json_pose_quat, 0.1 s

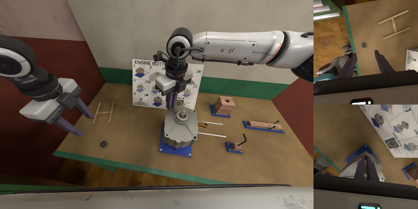R 439 -70 180, 0 -1 -100, 54 -84 0, 8. L 345 270 196, 0 0 -100, 98 -17 0, 62. Base. Camera 146 -2 550, 63 -1 -77, -2 -100 0
{"right": {"position": [0.439, -0.070, 0.180], "rotation": [0.002, 0.959, 0.283, -0.003], "gripper": 0.008}, "left": {"position": [0.345, 0.270, 0.196], "rotation": [0.000, -0.766, -0.643, 0.001], "gripper": 0.062}, "base": [0.000, 0.000, 0.000]}

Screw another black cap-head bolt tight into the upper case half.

{"right": {"position": [0.439, -0.069, 0.178], "rotation": [0.001, 1.000, 0.029, -0.003], "gripper": 0.000}, "left": {"position": [0.345, 0.271, 0.196]}}
